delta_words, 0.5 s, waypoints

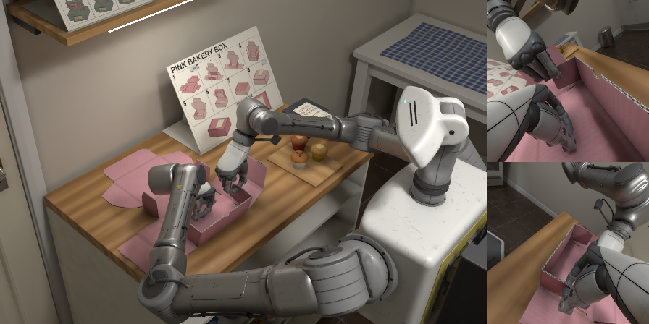R 16 1123 1275, 10 99 9, -67 14 -73, 0, tips 18 43 122, 20 56 123, 7 48 69, -11 46 61. L -77 1177 1223, 3 100 4, -65 5 -76, 0, tips 19 -44 120, 21 -53 121, 7 -49 68, -11 -46 60. Base. Camera 2040, 2 62 78, 100 -3 0

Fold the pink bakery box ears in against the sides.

R left 11 down 14 away 11 tipaway 1 open 1t500499500i500501500m500499501r500499501 L down 13 near 1 tipaway 0t503474488i505522485m500501501r500501501 B500501500
